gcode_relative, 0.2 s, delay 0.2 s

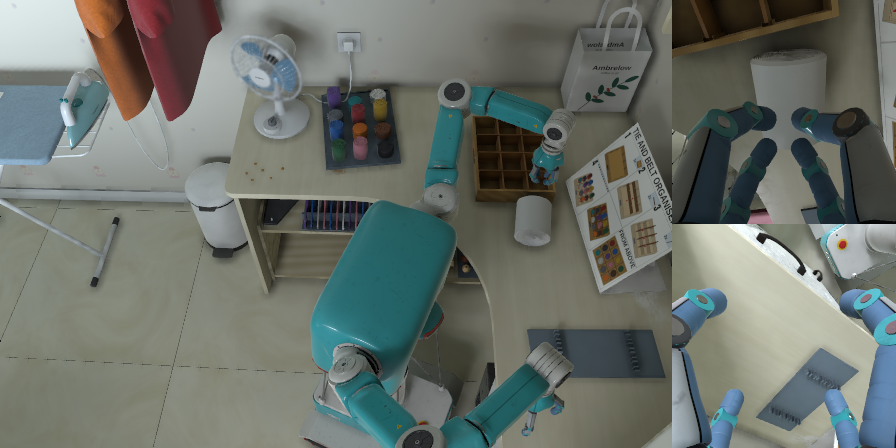R 415 -164 291, 0 0 -100, -21 98 0, 99, tips 0 -57 123, 56 0 123, 0 56 123, -56 0 123. L 279 555 198, -1 1 -100, 60 80 0, 20, tips 0 17 123, 17 0 123, 0 -17 123, -17 0 123. Base. Camera 317 -709 1621, -30 50 -81, 90 43 -7

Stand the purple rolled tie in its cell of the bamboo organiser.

T1 G91 G1 X0.7 Y-0.1 Z-0.5 A0.0 B-0.2 C0.5 S73.2
T1 M100 (thumb) 0.0 5.6 0.2
T1 M100 (index) -5.7 0.0 0.2
T1 M100 (middle) 0.0 -5.7 0.2
T1 M100 (ring) 5.7 0.0 0.2
T2 G91 G1 X0.0 Y0.0 Z0.0 A0.0 B0.0 C0.0 S19.7
